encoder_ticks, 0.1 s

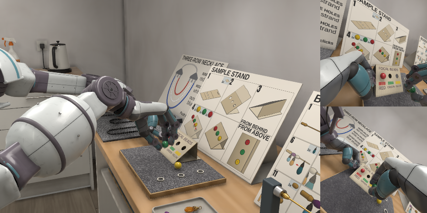R joints 109 33 -67 112 -131 57 -150, 776 100 81, 31 22 -92, 61 70 37, 11, tips 22 39 153, 29 68 155, 5 73 155. L joints 91 68 -62 125 27 -51 127, 775 217 30, 48 -67 -57, -81 -58 0, 0, tips 30 -54 100, 26 -59 153, 8 -55 93. Torso joints 280. Base. Camera 977 -748 419, -23 94 -26, 97 24 0
3286,2419,1289,3319,561,2696,342,11,22,39,153,29,68,155,5,73,155,3084,2820,1348,3476,2354,1467,3494,0,30,-54,100,26,-59,153,8,-55,93,280,0,0,2048

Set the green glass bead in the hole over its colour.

3244,2394,1300,3328,432,2635,382,0,22,44,152,29,67,154,6,70,154,3084,2820,1348,3475,2354,1468,3495,0,30,-55,99,26,-60,153,8,-55,93,280,0,0,2048
